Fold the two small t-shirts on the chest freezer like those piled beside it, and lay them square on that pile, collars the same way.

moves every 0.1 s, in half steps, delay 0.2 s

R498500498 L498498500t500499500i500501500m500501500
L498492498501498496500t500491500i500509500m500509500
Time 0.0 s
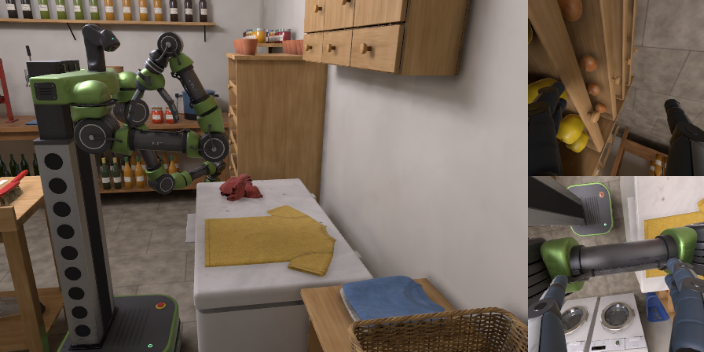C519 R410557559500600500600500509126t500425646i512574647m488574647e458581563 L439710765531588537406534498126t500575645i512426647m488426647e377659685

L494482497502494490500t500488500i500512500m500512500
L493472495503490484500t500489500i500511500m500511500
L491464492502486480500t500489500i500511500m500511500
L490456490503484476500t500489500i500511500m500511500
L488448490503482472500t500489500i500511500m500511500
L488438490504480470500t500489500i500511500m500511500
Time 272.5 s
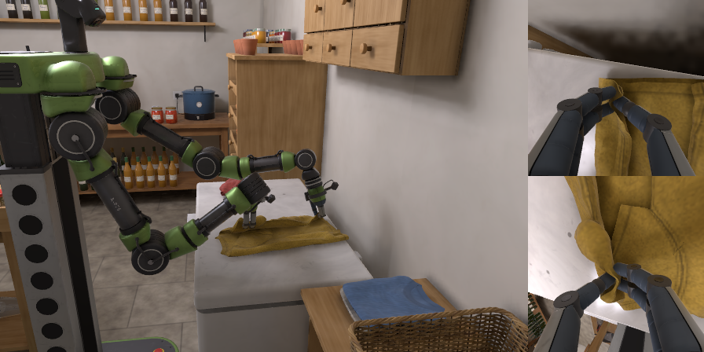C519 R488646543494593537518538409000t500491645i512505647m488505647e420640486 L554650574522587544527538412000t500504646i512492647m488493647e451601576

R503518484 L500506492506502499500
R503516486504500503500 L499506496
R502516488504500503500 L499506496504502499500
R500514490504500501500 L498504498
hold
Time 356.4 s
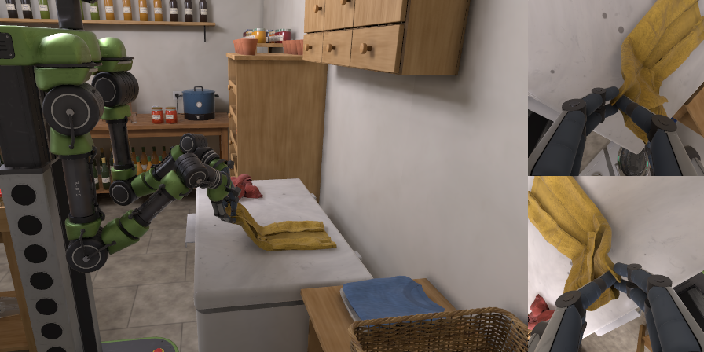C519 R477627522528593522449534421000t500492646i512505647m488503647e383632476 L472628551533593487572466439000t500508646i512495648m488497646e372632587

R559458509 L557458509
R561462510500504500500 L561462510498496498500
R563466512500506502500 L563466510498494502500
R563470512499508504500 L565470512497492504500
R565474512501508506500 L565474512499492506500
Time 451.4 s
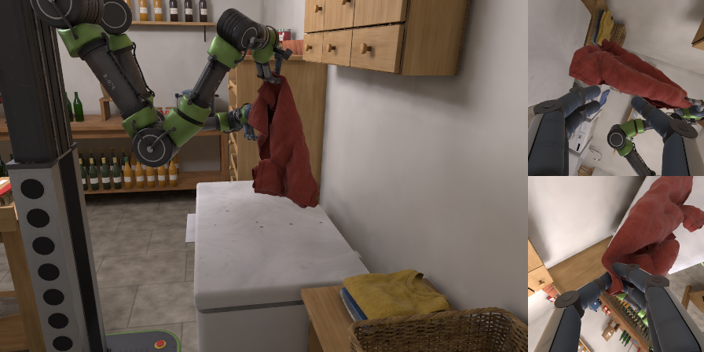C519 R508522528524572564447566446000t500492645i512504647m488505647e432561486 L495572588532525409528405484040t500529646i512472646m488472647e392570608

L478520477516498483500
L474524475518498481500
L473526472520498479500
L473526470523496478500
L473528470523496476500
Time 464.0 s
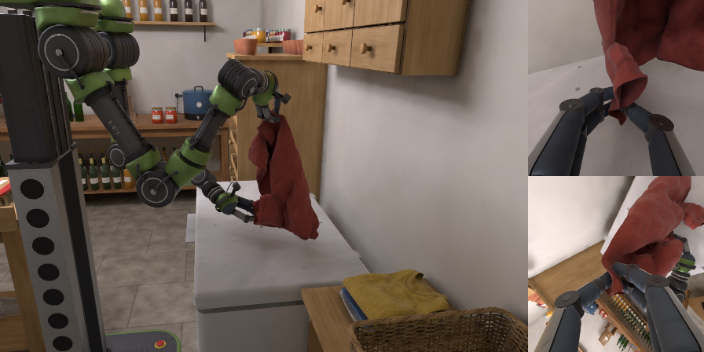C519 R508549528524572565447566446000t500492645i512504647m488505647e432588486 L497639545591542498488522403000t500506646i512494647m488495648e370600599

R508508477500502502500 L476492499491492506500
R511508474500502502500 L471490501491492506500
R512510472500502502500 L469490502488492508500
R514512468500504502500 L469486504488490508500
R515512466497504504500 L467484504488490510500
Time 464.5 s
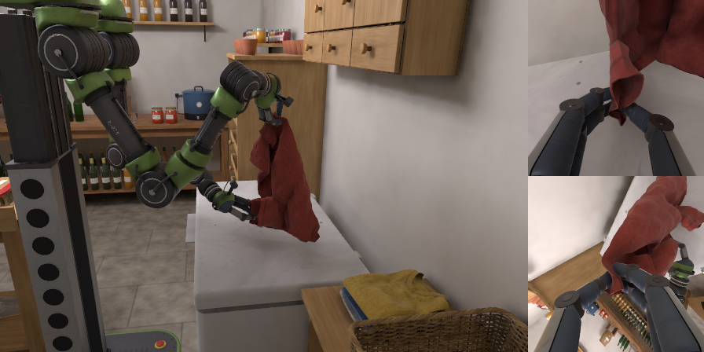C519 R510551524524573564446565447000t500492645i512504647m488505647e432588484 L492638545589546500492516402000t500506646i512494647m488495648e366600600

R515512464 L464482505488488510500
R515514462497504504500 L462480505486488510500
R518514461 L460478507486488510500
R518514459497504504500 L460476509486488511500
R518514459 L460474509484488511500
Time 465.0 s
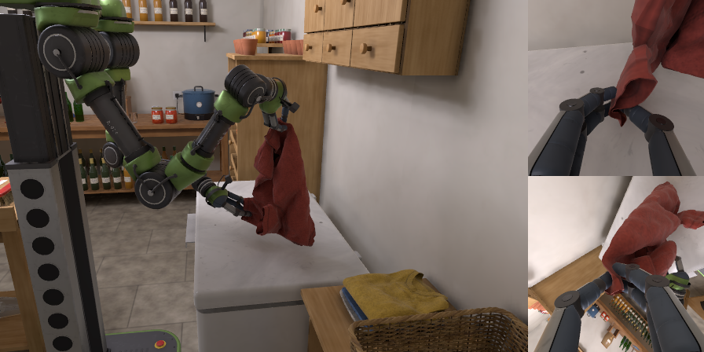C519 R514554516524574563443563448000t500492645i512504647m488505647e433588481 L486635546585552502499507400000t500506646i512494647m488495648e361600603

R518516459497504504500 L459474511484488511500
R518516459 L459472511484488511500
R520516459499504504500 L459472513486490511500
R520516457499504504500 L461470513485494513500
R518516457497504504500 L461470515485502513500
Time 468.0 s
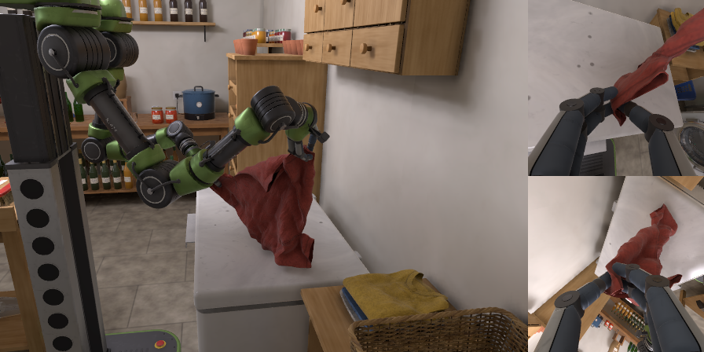C519 R529567490522578558434556450000t500492645i512504647m488505647e438583471 L462614558564574480501473404000t500506646i512494647m488496648e343596604

R516516523496500499500 L505510529499500506500
R516518525 L504512531499500506500
R516520525496500497500 L506512534499502506500
R517522526496502497500 L505512536499502506500
R517524528496502497500 L505514536498502508500
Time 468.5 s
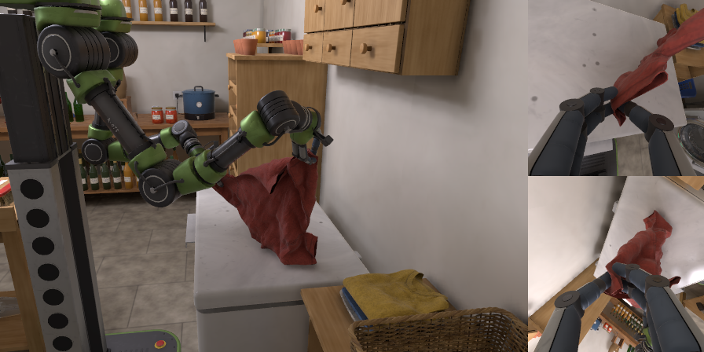C519 R532571495522580556434555449000t500492645i512504647m488505647e438583474 L463615563561576478501472404000t500506646i512494647m488496648e344596601

R519528528496502499500 L505516538498502508500
R519530530496500499500 L505518538498500508500
R518534532494500499500 L505518538498500508500
R518536532 L505518540500502508500
R518538532494502497500 L507520540500502508500
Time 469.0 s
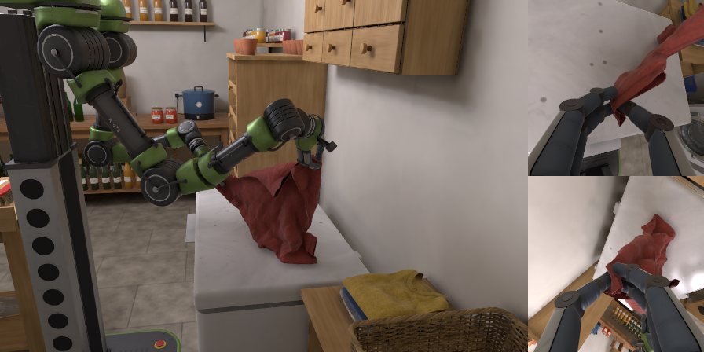C519 R536577501522581554434554447000t500492645i512504647m488505647e438584478 L465619571557578476501470405000t500506646i512494647m488496648e348598597

R518540534494502497500 L506522542498502508500
R518546534495502495500 L506524542498500510500
R518550536495502495500 L504526542498500510500
R520556536495502495500 L504526542498502510500
R519560538494502497500 L504528542498502510500
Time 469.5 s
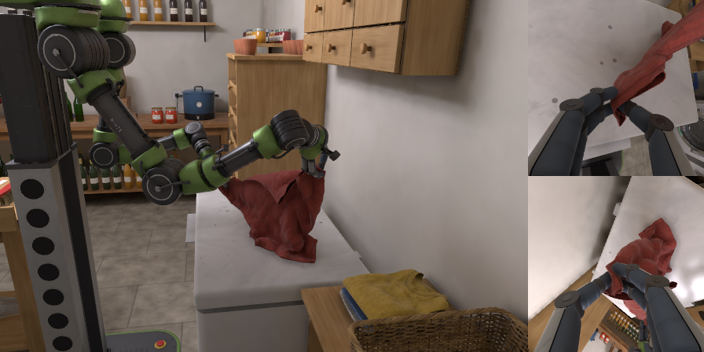C519 R540585507523582552435553446000t500492645i512504647m488504646e438584481 L466622577553581474501469405000t500506646i512494647m488496648e353598595

R519562538493502497500 L506530542498502510500
R518564536 L506530542500500510500
R518566536493502495500 L505532540500502510500
R516566534 L505532540498502510500
R516566534493502495500 L503532537498502510500
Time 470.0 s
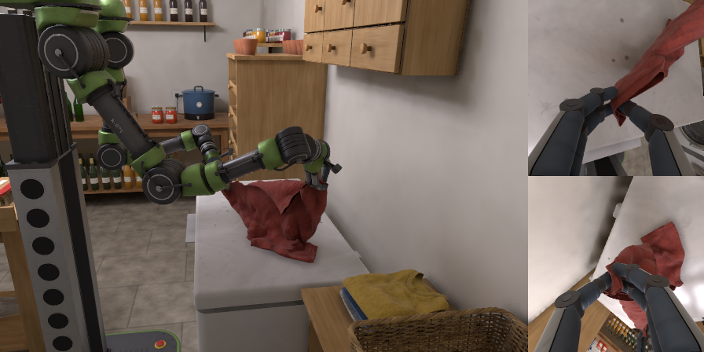C519 R544600516525584548435552444000t500492645i512504647m488504646e436586485 L468628586547584472502468405000t500506646i512494647m488496648e360600595

R514564531 L503530535498500510500
R515564529493502495500 L503530535500500510500
R514560525493502495500 L504530533500500510500
R514558523493502495500 L504528531500500510500
R512556523493500495500 L503528529500500510500
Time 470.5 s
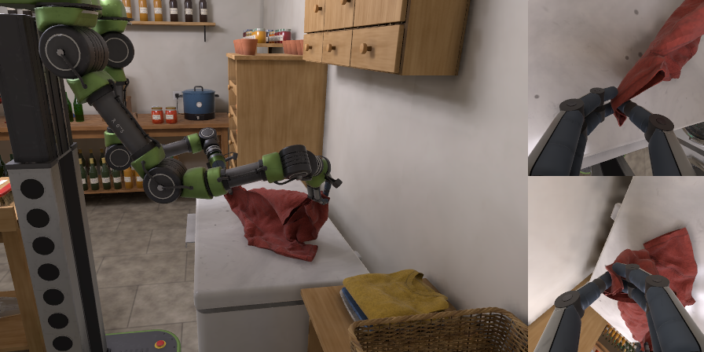C519 R547612522527585545436551443000t500492645i512504647m488504646e435586488 L469634592541586470502466406000t500506646i512494647m488496648e365600596

R512554521493500493500 L503526527500500510500
R510552520491500492500 L503526527500502508500
R511550518491502492500 L503524525500502508500
R509548516493502493500 L504524523502500509500
R510546514493502493500 L502522521502500509500
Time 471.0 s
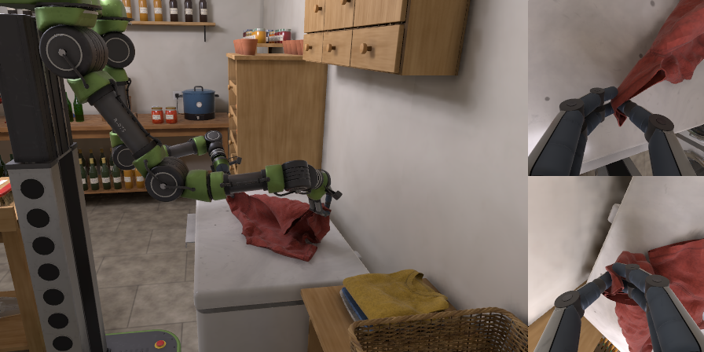C519 R550624527530586541438550440000t500492645i512504647m488504646e436586490 L470640598535588469504466406000t500506646i512494647m488496648e370600598

R510544514493500493500 L500522520502500509500
R510542512493500495500 L500520520500500508500
R508540510493500495500 L501520518501500506500
R507536507495502495500 L501520516501500506500
R505534507495502495500 L501518515501500506500
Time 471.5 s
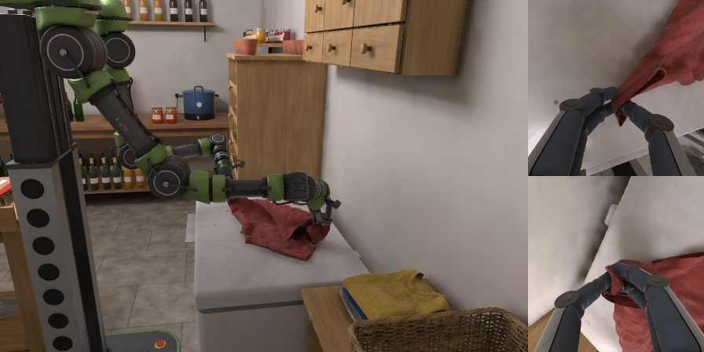C519 R552636531533587537440550437000t500492645i512504647m488504646e437585493 L471645602530590469505467406000t500506646i512494647m488496647e375600600

R505530507495502495500 L499516514501500506500
R505528505495500495500 L500514512
R506518503 L498510510501500504500
hold
hold
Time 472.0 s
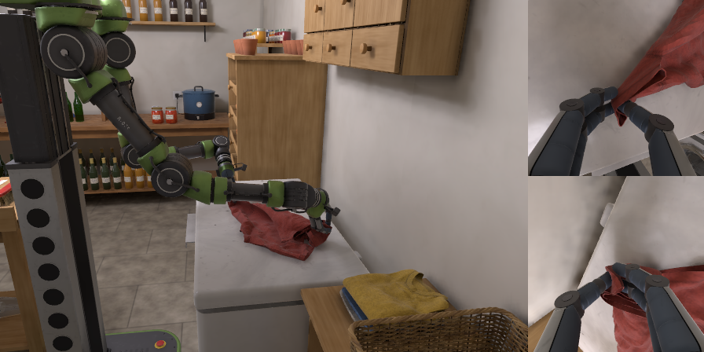C519 R553643532535587534441549436000t500492645i512504647m488504646e439584494 L472648605527591469505467406000t500506646i512494647m488496647e378600602

R501498496
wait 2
L496502501502500500500t500473483i500520489m500521488
L496504501504500501500t500491493i500505495m500505495
L496506501506498501500t500514499i500486499m500483500
L493508503508498502500t500519500i500479500m500477500
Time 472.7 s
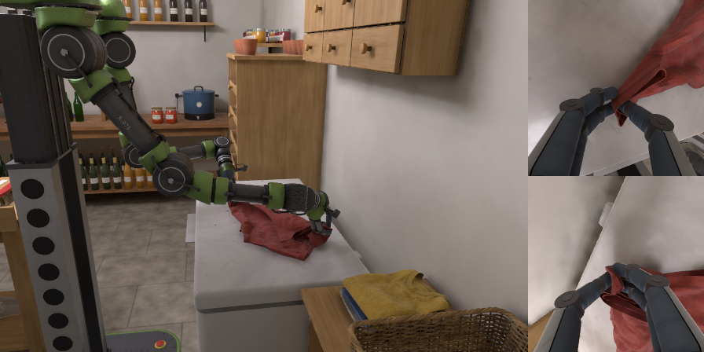C519 R553644533535587534441549436000t500492645i512504647m488504646e439584494 L472649605526592469505467406000t500506646i512494647m488496647e378600602

L494510501508500502500t500525500i500475501m500475500
L496510499508500502500t500516500i500485500m500485499
L496510497508500502500t500507500i500494500m500494500
L496508499508500502500m500499500
L496506499
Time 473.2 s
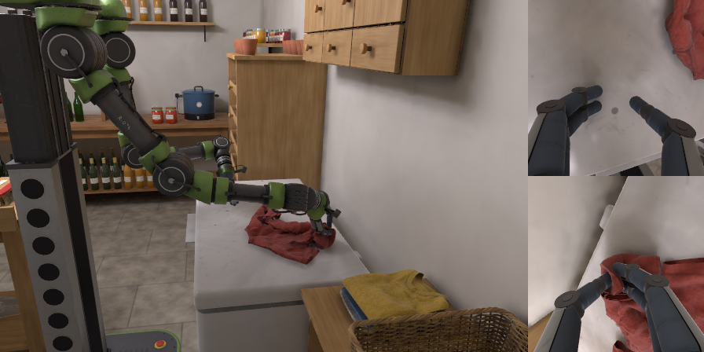C519 R554644532536587534441549436000t500492645i512503647m488504646e439584494 L471651605525593474506472404042t500530645i512471646m488471646e377600601

L496502501506500499500
L495488505
L494470509504498501500
L493454513506498501500
L495446513506498501500
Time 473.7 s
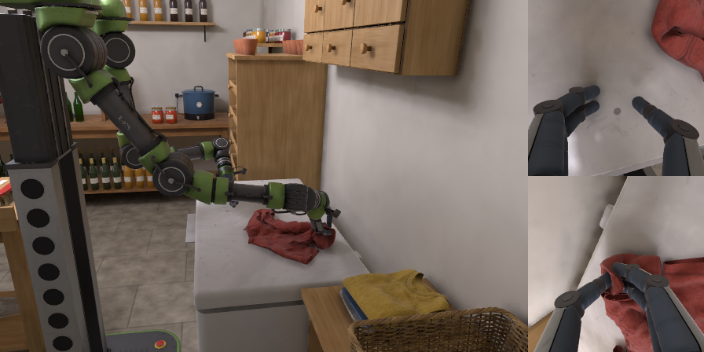C519 R553644532536587534441549436000t500492645i512503647m488504646e439584494 L471651606525594478506476403042t500530645i512471647m488471647e376600601

L496444509506498501500
L499448506506496501500
L503452494507496503500
L512454482507496503500
L523456464507496503500
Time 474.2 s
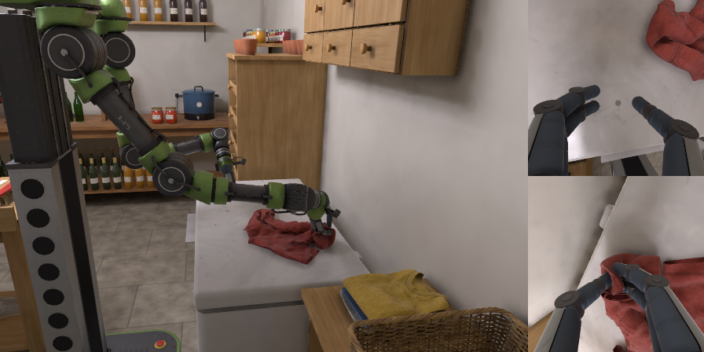C519 R553644532536587534441549436000t500492645i512503647m488504646e439584494 L470642608524595482508480402042t500530645i512471647m488471647e376600601

L534458448507496503500
L546460431507496505500
L554464419507496505500
L560468412507496503500
L560474408507496503500
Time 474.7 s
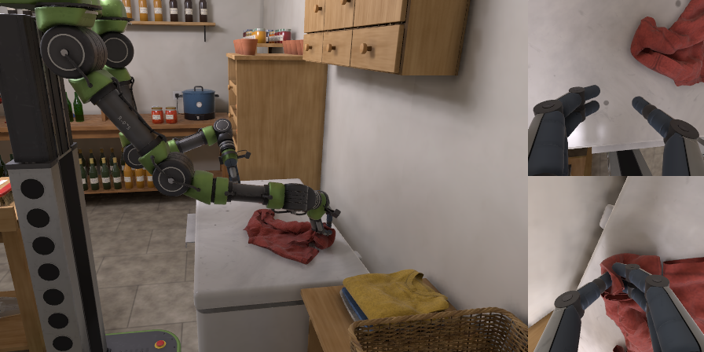C519 R553644532536587534441549436000t500492645i512503647m488504646e439584494 L477632599521597489512486402042t500530645i512471647m488471647e382599601

L560482410506494503500
L557490413506494503500
L555494417504494501500
L554496421504496501500
L551498424504496499500
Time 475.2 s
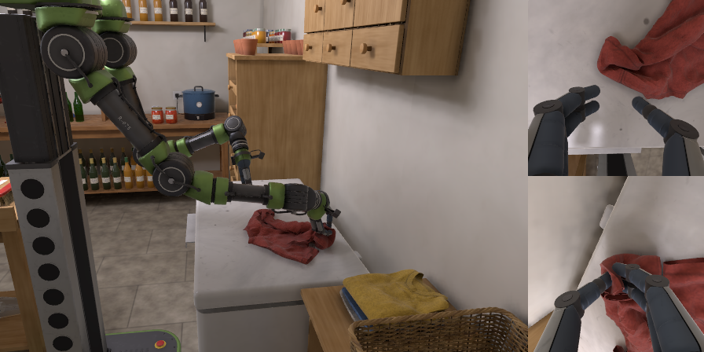C519 R554644532536587534441549436000t500492645i512503647m488504646e439584494 L489629581518598495516492402042t500530645i512471647m488471647e394597599

L551500426504496499500
L548502428502494498500
L548504430502494500500
L546506431502496500500
L545508435504496501500
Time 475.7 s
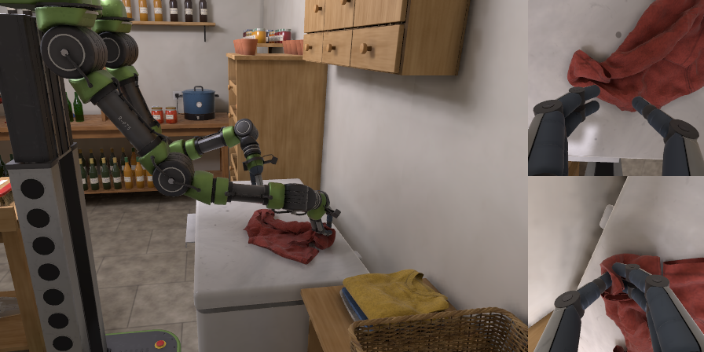C519 R554644532536587534441549436000t500492645i512503647m488504646e439584494 L500629566518598498519495402042t500530645i512471647m488471647e404594594

L542508439
L540508442502496498500
L535510446502496498500
L532510451
L529512457
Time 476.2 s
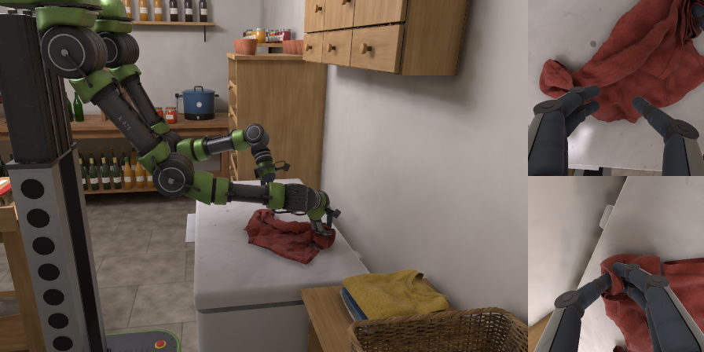C519 R554644532536587534441549436000t500492645i512503647m488504646e439584494 L509631554517599501522497402042t500530645i512471647m488471647e412590589

L525510464502498500500
L517506475
hold
hold
hold
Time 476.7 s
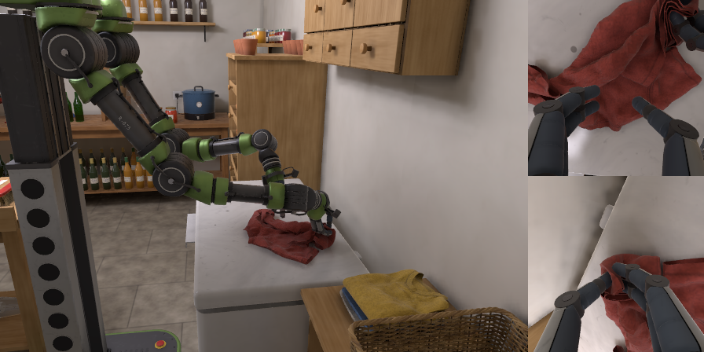C519 R554644532536587534441549436000t500492645i512503647m488504646e439584494 L515633545517599503524499403042t500530645i512471647m488471647e419586584

hold
R496486501502500500500 L492496498499500494500
R496476501 L485494495502502488500
R496466501504498501500 L478490490503502484500
R494458501506496501500 L474488487504502480500
